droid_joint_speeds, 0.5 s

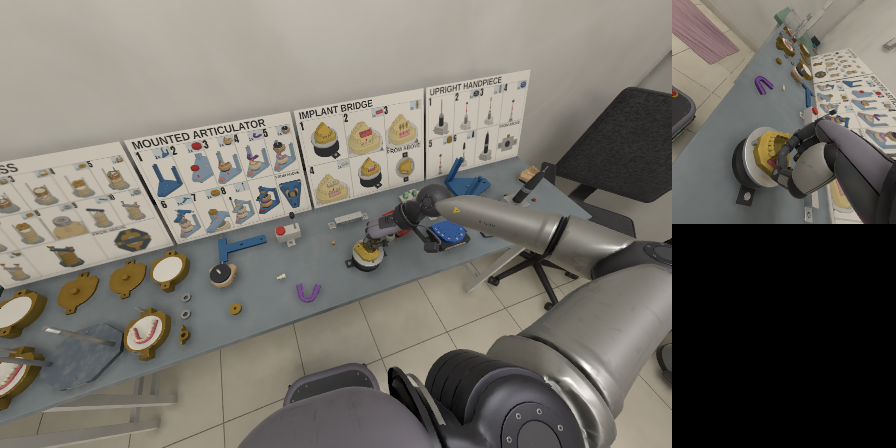R joints 109 79 54 114 117 47 124, 407 -198 71, 1 0 -100, 28 96 1, 0, tips 13 35 90, 16 42 91, 6 37 54, -8 36 47. Torso joints 753. Base. Head -14 54. Camera 120 -19 616, 57 -14 -81, -24 -97 0

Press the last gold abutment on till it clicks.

[0.01, 0.01, 0.00, 0.00, 0.00, 0.01, 0.00, 1.00, 0.000, 0.002, -0.002, 0.000, 0.000, 0.000, 0.000, 0.000, -0.002, 0.000, 0.000, 0.000, -0.001, 0.000, 0.000, 0.000, 0.00, 0.00]
